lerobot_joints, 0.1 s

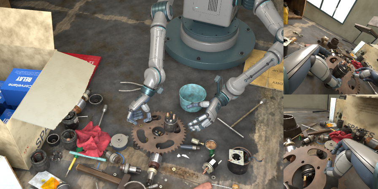R joints 93 -9 18 32 -59 -36 122, 804 -56 67, 37 36 -86, 68 -73 -1, 10, tips 17 27 104, 18 68 105, 7 36 86, -8 31 79, -18 32 70. L joints 72 50 89 79 13 4 -38, 725 139 134, 35 -85 -39, -92 -39 0, 90, tips 15 5 122, 21 -99 120, 4 -100 122, -13 -101 119, -28 -98 100. Torso joints 11. Camera 1613 375 1154, -63 -33 -70, -44 90 -3
{"right_j1.pos": 93.3, "right_j2.pos": -9.5, "right_j3.pos": 18.0, "right_j4.pos": 31.8, "right_j5.pos": -58.7, "right_j6.pos": -35.8, "right_j7.pos": 121.7, "right_grip.pos": 11, "right_thumb_x.pos": 17.3, "right_thumb_y.pos": 27.1, "right_thumb_z.pos": 104.1, "right_index_x.pos": 17.5, "right_index_y.pos": 68.2, "right_index_z.pos": 105.4, "right_middle_x.pos": 6.7, "right_middle_y.pos": 36.2, "right_middle_z.pos": 86.3, "right_ring_x.pos": -8.3, "right_ring_y.pos": 31.4, "right_ring_z.pos": 78.5, "right_little_x.pos": -18.2, "right_little_y.pos": 32.4, "right_little_z.pos": 70.3, "left_j1.pos": 71.9, "left_j2.pos": 49.5, "left_j3.pos": 88.6, "left_j4.pos": 79.4, "left_j5.pos": 13.3, "left_j6.pos": 3.9, "left_j7.pos": -37.6, "left_grip.pos": 96, "left_thumb_x.pos": 14.8, "left_thumb_y.pos": 4.7, "left_thumb_z.pos": 121.9, "left_index_x.pos": 21.3, "left_index_y.pos": -99.2, "left_index_z.pos": 120.4, "left_middle_x.pos": 4.0, "left_middle_y.pos": -100.5, "left_middle_z.pos": 122.4, "left_ring_x.pos": -12.5, "left_ring_y.pos": -100.6, "left_ring_z.pos": 119.4, "left_little_x.pos": -28.3, "left_little_y.pos": -98.5, "left_little_z.pos": 100.1, "t1.pos": 11.3}

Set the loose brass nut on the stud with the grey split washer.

{"right_j1.pos": 91.0, "right_j2.pos": -9.4, "right_j3.pos": 19.6, "right_j4.pos": 28.0, "right_j5.pos": -57.3, "right_j6.pos": -37.4, "right_j7.pos": 118.5, "right_grip.pos": 11, "right_thumb_x.pos": 17.0, "right_thumb_y.pos": 27.2, "right_thumb_z.pos": 104.1, "right_index_x.pos": 17.0, "right_index_y.pos": 67.9, "right_index_z.pos": 105.3, "right_middle_x.pos": 6.7, "right_middle_y.pos": 35.9, "right_middle_z.pos": 85.6, "right_ring_x.pos": -8.3, "right_ring_y.pos": 31.2, "right_ring_z.pos": 78.2, "right_little_x.pos": -17.9, "right_little_y.pos": 32.6, "right_little_z.pos": 70.6, "left_j1.pos": 71.8, "left_j2.pos": 49.5, "left_j3.pos": 88.6, "left_j4.pos": 79.4, "left_j5.pos": 13.3, "left_j6.pos": 3.9, "left_j7.pos": -37.6, "left_grip.pos": 96, "left_thumb_x.pos": 15.1, "left_thumb_y.pos": 4.8, "left_thumb_z.pos": 122.3, "left_index_x.pos": 21.2, "left_index_y.pos": -99.5, "left_index_z.pos": 121.0, "left_middle_x.pos": 4.0, "left_middle_y.pos": -100.5, "left_middle_z.pos": 122.4, "left_ring_x.pos": -12.6, "left_ring_y.pos": -100.6, "left_ring_z.pos": 119.4, "left_little_x.pos": -28.3, "left_little_y.pos": -98.5, "left_little_z.pos": 100.4, "t1.pos": 11.4}
